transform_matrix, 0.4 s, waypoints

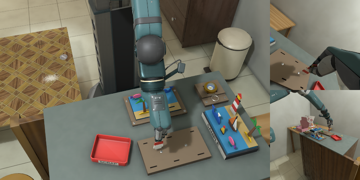R 767 -139 1048, 6 0 -100, 97 -22 6, 0, tips 15 37 125, 16 52 126, 6 44 71. Base. Camera 1121 -341 1717, -60 22 -77, 34 94 0
matrix: 0.225 0.973 0.059 0.767 0.974 -0.225 -0.004 -0.139 0.009 0.058 -0.998 1.048; gripper: 0.000; thumb: 0.015 0.037 0.125; index: 0.016 0.052 0.126; middle: 0.006 0.044 0.071
base: 0.000 0.000 0.000

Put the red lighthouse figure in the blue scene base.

matrix: 0.188 0.980 0.059 0.663 0.981 -0.190 0.035 -0.061 0.046 0.051 -0.998 1.051; thumb: 0.015 0.040 0.124; index: 0.017 0.049 0.125; middle: 0.006 0.044 0.072
